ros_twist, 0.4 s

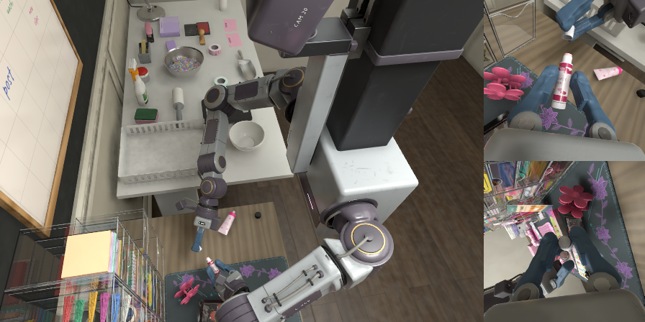R 366 43 144, 38 70 -60, -16 -59 -79, 14. L 322 113 131, 47 -80 -37, -86 -50 0, 14. Base. Camera 316 394 1049, -12 -57 -81, -99 16 3

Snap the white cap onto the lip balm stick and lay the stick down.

right_twist: {linear: {x: -0.009, y: 0.016, z: 0.001}, angular: {x: 0.09, y: 0.10, z: -0.07}}
right_gripper: {position: 0.000}
left_twist: {linear: {x: 0.000, y: 0.000, z: 0.000}, angular: {x: 0.00, y: 0.00, z: 0.00}}
left_gripper: {position: 0.000}
cmd_vel: {linear: {x: 0.000, y: 0.000}, angular: {z: 0.000}}
